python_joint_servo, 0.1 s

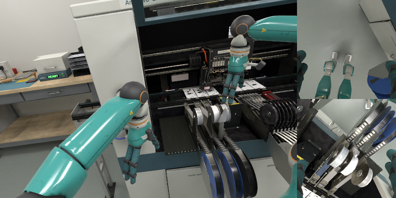R joints 61 138 -19 106 -45 96 105, 347 -425 241, 0 0 -100, 0 100 0, 126, tips 0 -75 146, 12 74 147, -12 74 147. L joints 131 37 -70 87 -74 102 -1, 474 -25 147, 0 3 -100, 14 -99 -3, 126, tips 0 75 145, 12 -74 147, -12 -74 147. Torso joints 365. Camera 164 206 574, 64 -60 -48, -73 -67 -14
right.servo_j([1.064, 2.411, -0.325, 1.848, -0.786, 1.681, 1.825])
right.gripper.move(0.126)
right.move_thumb(0.000, -0.075, 0.146)
right.move_index(0.012, 0.074, 0.147)
right.move_middle(-0.012, 0.074, 0.147)
left.servo_j([2.295, 0.652, -1.221, 1.517, -1.299, 1.779, -0.021])
left.gripper.move(0.126)
left.move_thumb(0.000, 0.075, 0.145)
left.move_index(0.012, -0.074, 0.147)
left.move_middle(-0.012, -0.074, 0.147)
torso.move(0.365)

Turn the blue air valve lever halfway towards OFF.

right.servo_j([1.066, 2.412, -0.325, 1.845, -0.784, 1.683, 1.824])
left.servo_j([2.331, 0.537, -1.300, 1.272, -1.348, 1.779, -0.009])
torso.move(0.364)
